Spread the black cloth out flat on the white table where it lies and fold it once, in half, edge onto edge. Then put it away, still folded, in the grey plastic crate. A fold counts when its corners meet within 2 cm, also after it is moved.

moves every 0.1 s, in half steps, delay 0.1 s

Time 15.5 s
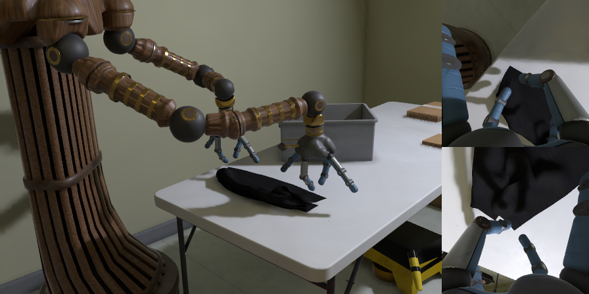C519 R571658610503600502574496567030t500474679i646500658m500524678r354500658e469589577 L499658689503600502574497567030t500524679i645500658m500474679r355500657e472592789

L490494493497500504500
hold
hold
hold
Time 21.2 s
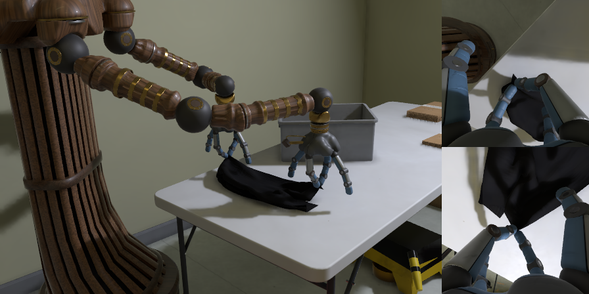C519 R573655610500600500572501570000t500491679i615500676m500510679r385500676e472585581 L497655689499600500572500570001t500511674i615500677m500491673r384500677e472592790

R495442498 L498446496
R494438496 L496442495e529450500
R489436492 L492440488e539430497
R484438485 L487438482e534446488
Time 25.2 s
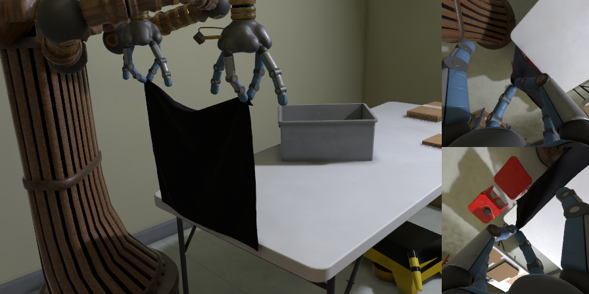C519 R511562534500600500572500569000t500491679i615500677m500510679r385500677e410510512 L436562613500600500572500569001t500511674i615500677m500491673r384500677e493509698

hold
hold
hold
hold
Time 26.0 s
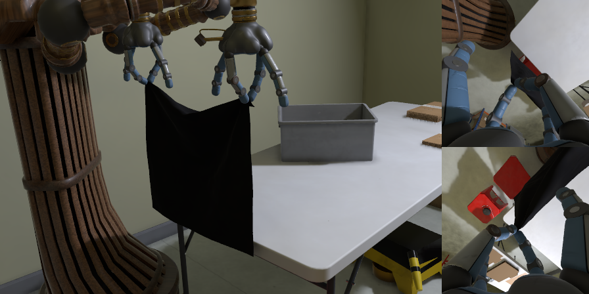C519 R512565535500600501572499569000t500491679i615500677m500510679r385500677e411511512 L437565615500600500572499569001t500511674i615500677m500491673r384500677e493510699

R546560547e553528515 L546562547
R548566551 L548568551
R545566550 L547568549e522546567
R544566548 L547566549e518544567
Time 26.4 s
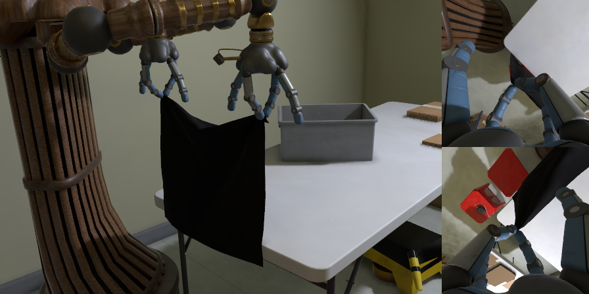C519 R523579545500600500572500569000t500491679i615500677m500510679r385500677e422517515 L448579625500600500572500569001t500511674i615500677m500491673r384500677e499520712

R545564550 L547564549e516544572
R548562551 L548566551e512546574
R550564551 L550564554e508542574
R553562552500500496500 L552562555501500497500
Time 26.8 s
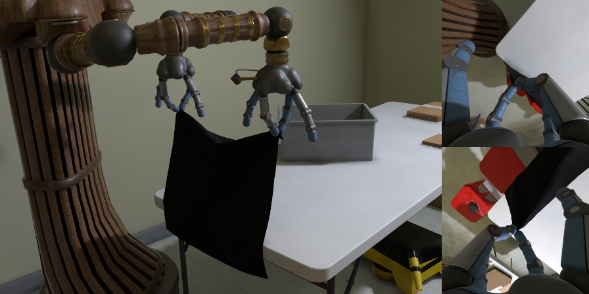C519 R534594555500600500573500569000t500491679i615500677m500510679r385500677e434525520 L459594635500600500572500569001t500511674i615500677m500491673r384500677e502530727

R554560554502500495500 L552560555502500495500
R554558554503500492500 L553560557504500494500
R554558554503500492500e546540536 L554558559505500496500
R557558555505500491500e550540541 L554558559505500496500
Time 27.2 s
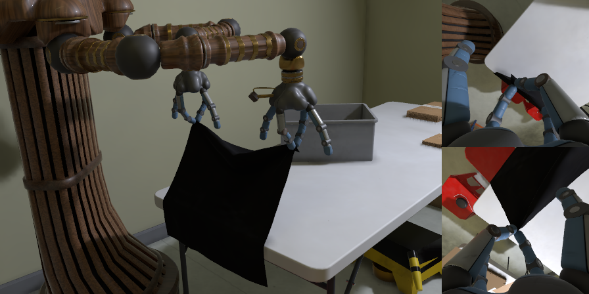C519 R547608567503600502572497569000t500491679i615500677m500510679r385500677e446534527 L472608647503600502573497569001t500511674i615500677m500491673r384500677e502538743

R557558557505500491500e550542545 L556558558504500494500e494516534
R557558557503500492500e547544549 L556558558504500494500
R559556556504500489500e549544552 L558556559504498494500
R559556556504500489500e545542554 L557558562504498494500
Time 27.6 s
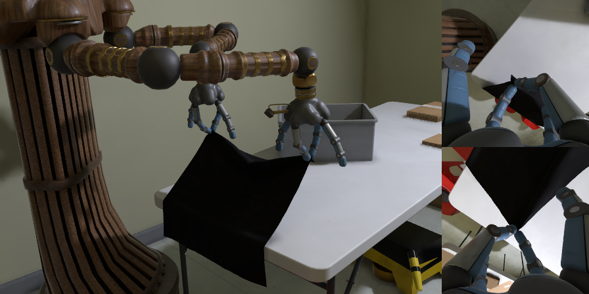C519 R560622579507600505572491569000t500491679i615500677m500510679r385500677e456542537 L484622660506600506572492569001t500511674i615500677m500491673r384500677e500543756

R557556555503500492500 L554558559504500494500
R557558555503500492500 L554560559504500494500
R559556556504500489500 L557558560504500494500
R559558556504500489500 L555558561504500494500
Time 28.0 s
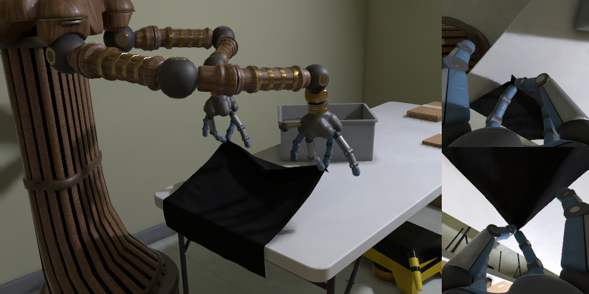C519 R576637593513599509571484568000t500491679i615500677m500510679r385500677e468554553 L499637675510599509572487568001t500511674i615500677m500491673r384500677e496549771

R559556556505500491500 L554558559504500494500
R557556555503500492500e540534591 L555556556504500494500e486514531
R553554552502502490500 L554554554505500496500e488512526
R547544544504502489500 L544546548505500496500e490514520
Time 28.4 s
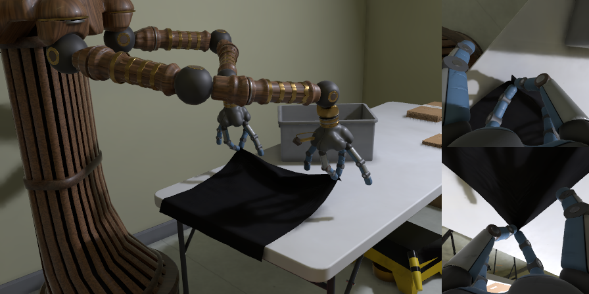C519 R588649604517598511570480568000t500491679i615500677m500510679r385500677e475560566 L511649686513599512571483568001t500511674i615500677m500491673r384500677e493552777

R539536537505500491500 L536538540504500494500e493512512
R534526530504500489500 L531530534
R531522529506500489500 L530524530
R528518527507500486500 L529518529
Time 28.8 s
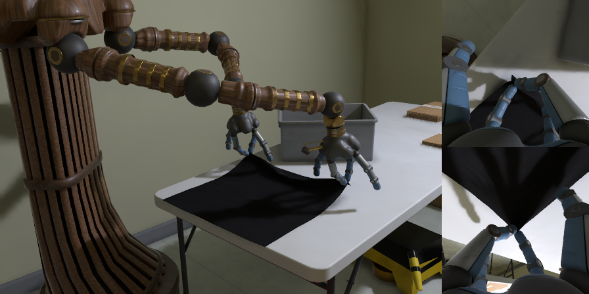C519 R597657613523596515569473567000t500491679i615500677m500510679r385500677e480565582 L519657695515598514571480567001t500511674i615500677m500491673r384500677e491554782

R523514525508500483500 L527516525
R513518514507500486500 L517520517
R503524505505500491500 L505526506
R495528498 L496530497
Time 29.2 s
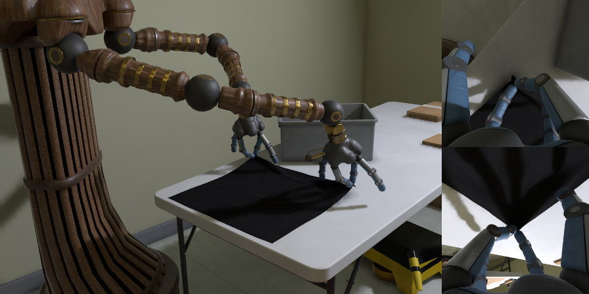C519 R602662617532593519566464566000t500491679i615500677m500510679r385500677e479570586 L524662700515598514571480567001t500511674i615500677m500491673r384500677e489556785

R490526493 L492528493
R491512495501500497500 L493516494
R492502497
hold
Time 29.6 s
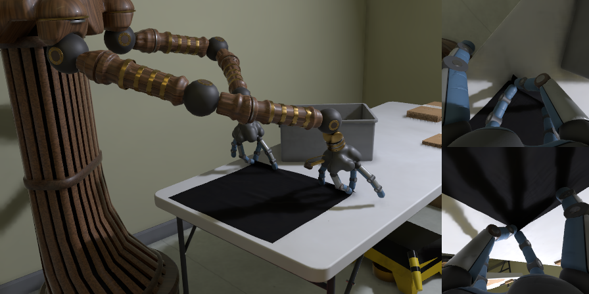C519 R602667617533592520565462565000t500491679i615500677m500510679r385500677e478574586 L524667699515598514571480567001t500511674i615500677m500491673r384500677e489560783

hold
R496496500
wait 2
R493494499
hold
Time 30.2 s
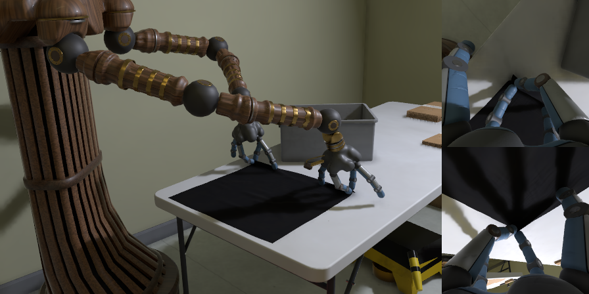C519 R602667617533592520565462565000t500491679i615500677m500510679r385500677e478574585 L524667699515598514571480567001t500511674i615500677m500491673r384500677e489560783

hold
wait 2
Rt500515490i502500500m500478485r498500500 Lt500493496i502500499m500511493r499500500
Rt500504495i510500495m500491492r490500495 Lt500501499i512500494m500501498r489500495
Rt500488499i522500488m500508498r478500488 Lt500511503i521500489m500488504r478500487
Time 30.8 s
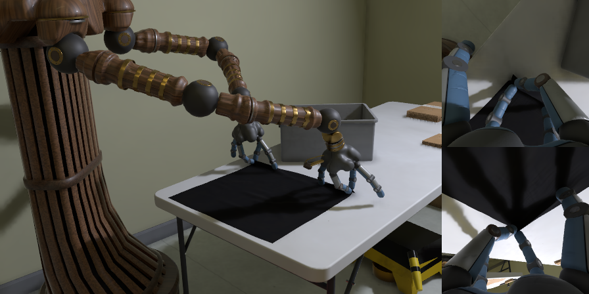C519 R601667617533592520566462565000t500491679i616500676m500510679r384500676e478574585 L524667699515598514571479567001t500511674i616500677m500491673r384500677e489560783

Rt500482501i522500486m500517501r478500486 Lt500516504i519500489m500482505r478500486
Rt500480502i516500489m500520503r484500489 Lt500515504i516500489m500482506r484500489
Rt500489501i512500490m500514503r488500490 Lt500508502r489500492
Rt500497500m500505501 Li508500494r492500494
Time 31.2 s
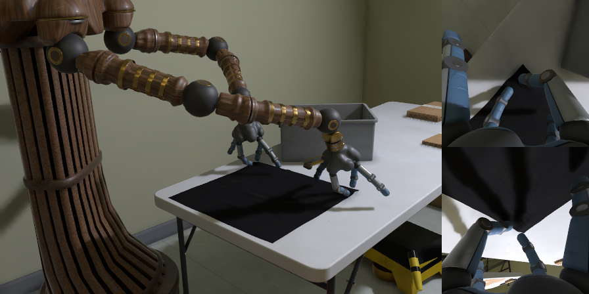C519 R601667617533592520566462565028t500475679i638500664m500523678r362500664e478574585 L524667699515598514571479567029t500525678i635500667m500476678r362500663e489560783

hold
R495490498 L497490499i505500495
R495470498 L497472499i504500496
R488448493 L490450493e507470497
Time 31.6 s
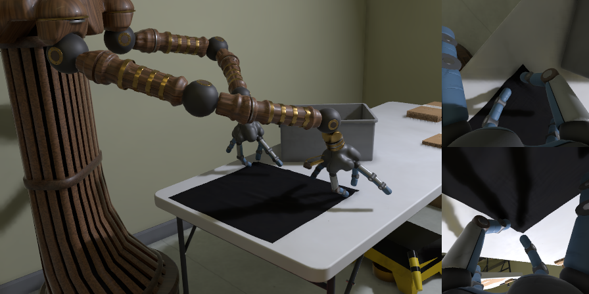C519 R601666616533592520566462565036t500472679i645500658m500528679r355500658e478573584 L524666699515598514571480567036t500528679i643500661m500472679r354500657e489559784

R475432479e490466441 L475432481
R458432462498500505500 L461434463499500503500
R443452449492500517500 L446456446494500507500
R435476440489500523500 L436478437492500511500
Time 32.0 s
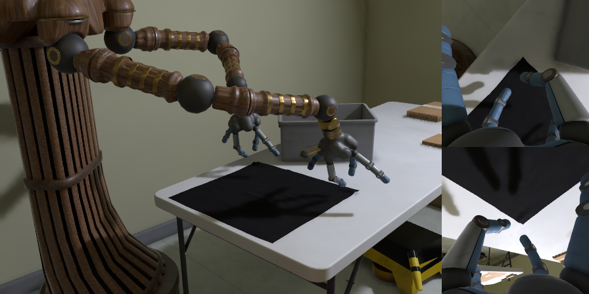C519 R596654612532593519566464566037t500472679i646500657m500528679r354500657e475566570 L519654695515598513571480568036t500528679i645500658m500472679r354500657e491552783

R430488435487500524500 L429490434492500511500
R426492431487500524500e488478470 L429494432492500511500e515522460
R424492432489500523500e488478470 L426494431492500511500e515522456
R428492434488500521500e487484473 L429494434491500509500e511526457
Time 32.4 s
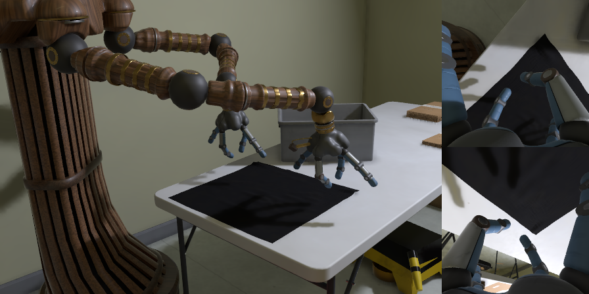C519 R581651598517598510571481568036t500472679i646500657m500528679r354500657e471561559 L504651680508599507572490569036t500528679i646500658m500472679r354500657e493556776

R436494444490498520500e492490482 L437494441493500508500e508526461
R448492454492500517500e495492489 L449496453494500507500e509518467
R462496465493500512500 L462498467495500504500e504518476
R475498481495500509500 L475498481495500504500e501512488
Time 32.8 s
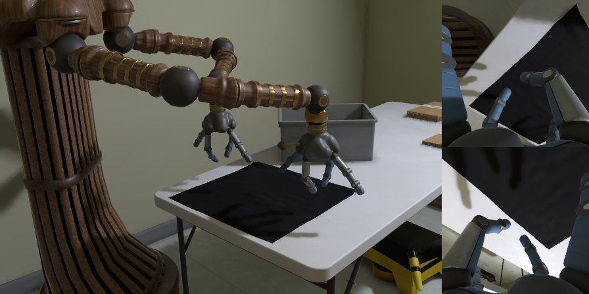C519 R567649585504600503572495569036t500472679i646500657m500528679r354500657e466557551 L490650667502600502572497569036t500528679i646500658m500472679r354500657e496560767

R488496493 L488498493e500506496
hold
hold
hold
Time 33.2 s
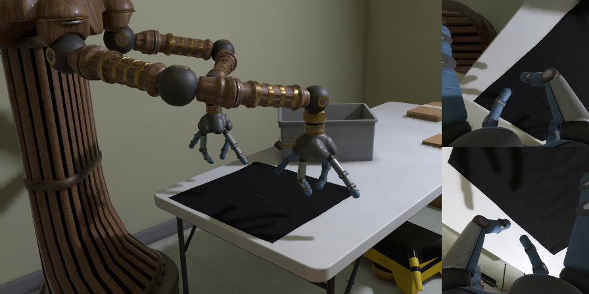C519 R564649582500600501573500569036t500472679i646500657m500528679r354500657e466557550 L487649664500600500572500569036t500528679i646500658m500472679r354500657e496562766

hold
hold
R499498503
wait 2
R501514506 L502514504
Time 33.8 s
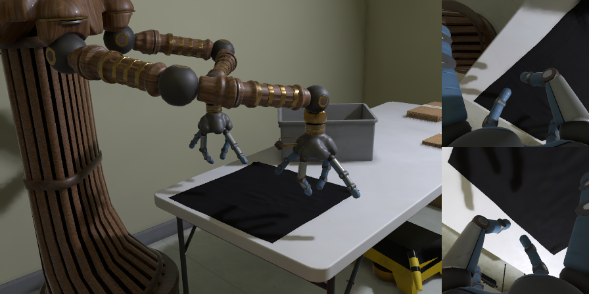C519 R564649582500600501573500569036t500472679i646500657m500528679r354500657e466557550 L487649664500600500572500569036t500528679i646500658m500472679r354500657e496562766

R505532511500498500500 L504532505
R508550516 L507548506
R508558516497498499500 L508558507
R505552511e514526535 L504552505
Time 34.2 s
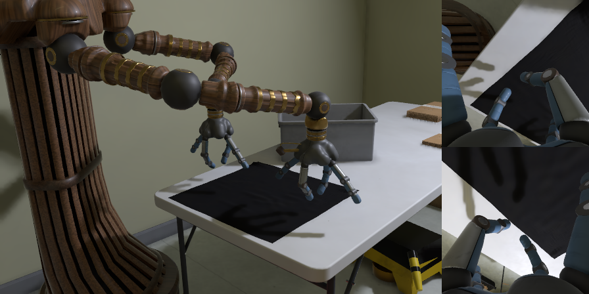C519 R565656584499600501572500569036t500472679i646500657m500528679r354500657e468561554 L488656664500600500572500569036t500528679i646500658m500472679r354500657e495565766

R501542506 L500542504
R499528503 L499530503
R496520502 L498522501
R498516501 L498518501
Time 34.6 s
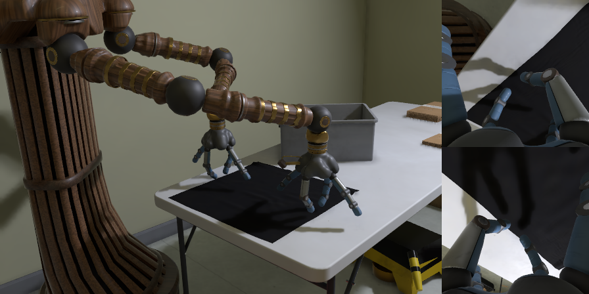C519 R566666585500600500571501570036t500472679i646500657m500528679r354500657e469566559 L489666665500600500572500569036t500528679i646500658m500472679r354500657e493571766

R498516501 L498516501
L498508501
hold
hold
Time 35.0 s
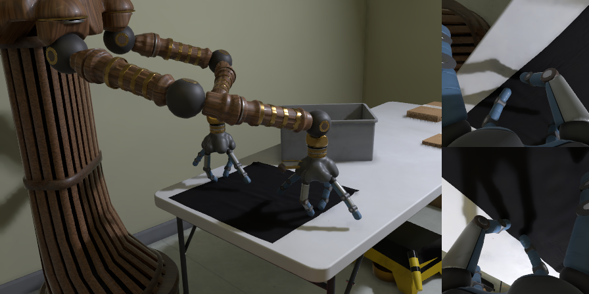C519 R566669585500600500571500570036t500472679i646500657m500527679r354500657e469568560 L489669665500600500572500569036t500528678i646500658m500472679r354500657e493573765

R498506501t500504500m500496500 L498506501500498500500t500496500m500505500
R496506500500502500500 L496508502
R496506500t500504500m500496500
Rt500503501m500496501 Lt500497501m500503501
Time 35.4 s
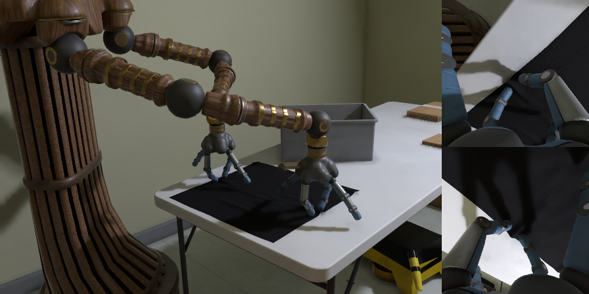C519 R566669585500600500572500569026t500477678i646500657m500523678r354500657e469568560 L489669665500600500572500570025t500523677i646500658m500478678r354500657e493573765

Rt500503501m500497501 Lm500503501
Rt500503501m500497501 Lt500498501m500503501
Rt500504501m500496501 Lt500497501m500504501
Rt500504501m500496501 Lm500503501
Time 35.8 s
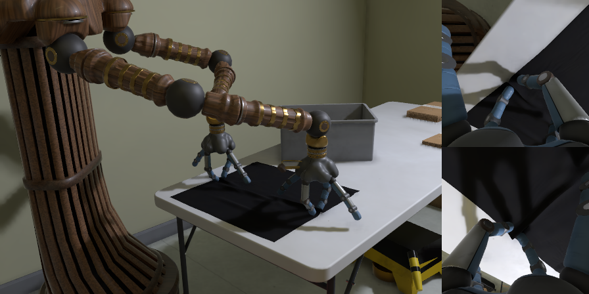C519 R566669585500600499572500569017t500482678i646500657m500518678r354500657e469568560 L489669665500600500572500570017t500519678i646500658m500482678r354500657e493573765

Rt500504501m500496501 Lt500498501m500503501
Rt500504500m500496500 Lt500497501m500504501
Rt500504500m500496500 Lm500504501
Rt500504501m500496501 L500506500t500497501m500504501
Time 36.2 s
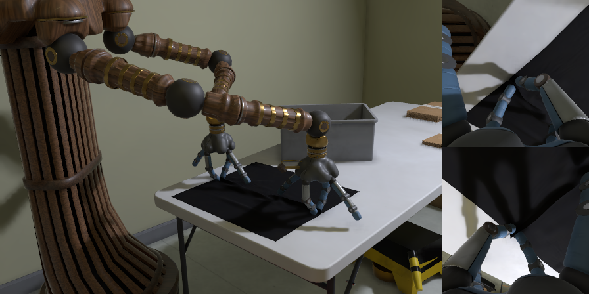C519 R566669585500600500572500569003t500489678i646500657m500511678r354500657e469568560 L489669665500600500572500570004t500513678i646500658m500489678r354500657e493573765

R496506502t500503501m500497501 Lt500497501m500504501
Rt500499500m500496500 Lt500497501m500502501
Rt500507496i498500502m500491495r502500502 Lt500497498m500506497r501500501
Rt500513493i496500504m500482489r504500504 Lt500490494i495500504m500516490r504500503
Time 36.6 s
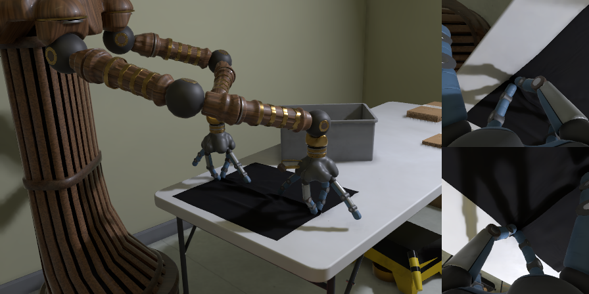C519 R566669585500600500572500569001t500489679i646500657m500510679r354500657e469568560 L489669665500600500572500570001t500511679i646500658m500490680r354500657e493573765

Rt500519489i492500506m500476483r508500506 L498510501t500484490i492500506m500525484r508500506
Ri492500506r508500506 Lt500483490i492500506m500526483r508500507
Ri492500506r508500506 Lt500483490i492500506r508500506
Ri492500505r508500505 Li492500506r508500506
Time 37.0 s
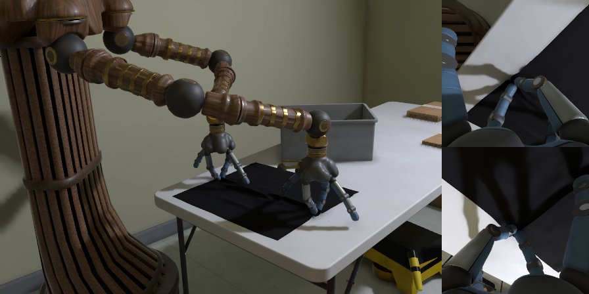C519 R566669585500600500572500569000t500491679i637500664m500510679r363500664e469568560 L489669665500600500572500570000t500511678i637500664m500491679r361500664e493573765

Ri492500505r508500505 Li492500505r509500506
Ri492500505r508500505 Li492500505r503500502
Ri493500504r507500504 Li492500505
Ri493500504r507500504 Li493500504
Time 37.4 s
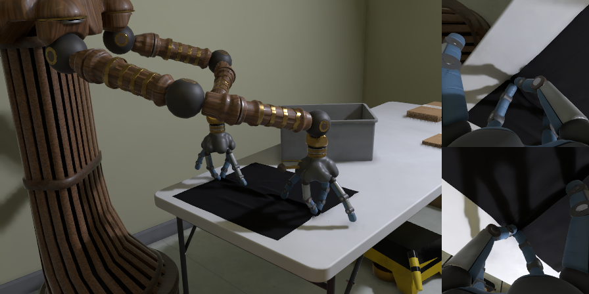C519 R566669585500600500572500569000t500491679i629500670m500510679r371500670e469568560 L489669665500600500572500570000t500511679i629500669m500491679r375500673e493573765

Ri493500504r507500504 Li493500504
Li493500504r497500498
R496496502i495500503r505500503 L499498503i494500503e503492501
R496480502i495500503r505500503 L499482503i494500503
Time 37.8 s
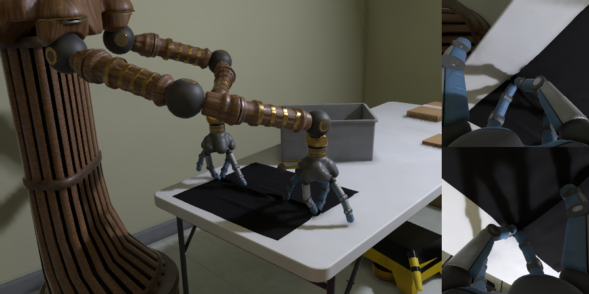C519 R566669585500600500572500569000t500491679i621500674m500510679r379500674e469568560 L489669665500600500572500570000t500510678i620500674m500491679r374500673e493573765

R496462500i495500503r505500503 L498464501
R496450500i496500502 L496452500
R495454503e506476499 L497456499
R496466502 L498468501
